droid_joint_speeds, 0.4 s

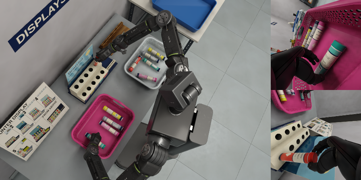R joints 108 66 -144 103 16 3 17, 537 -304 260, 62 -13 -78, 21 98 1, 25, tips 13 20 104, 21 57 105, 6 57 105, -8 34 48, -18 34 43. L joints 26 51 -71 92 93 -30 -102, 387 164 48, 38 -10 -92, 27 96 0, 35, tips 13 -15 105, 20 -63 106, 5 -63 105, -8 -33 55, -18 -33 50. Torso joints 909. Base. Camera 262 392 1641, -1 -38 -93, -94 -31 14

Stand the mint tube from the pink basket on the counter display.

[0.00, -0.13, -0.03, -0.18, -0.46, 0.16, 0.63, 0.88, 0.000, 0.000, 0.000, 0.000, 0.000, 0.000, 0.000, 0.000, 0.000, 0.000, 0.000, 0.000, 0.000, 0.000, 0.000, -0.01, -0.04, 0.01, -0.08, 0.04, -0.01, -0.07, 0.57, 0.000, 0.000, 0.000, 0.000, 0.000, 0.000, 0.000, 0.000, 0.000, 0.000, 0.000, 0.000, 0.000, 0.000, 0.000, 0.000, 0.000, 0.000, 0.000]
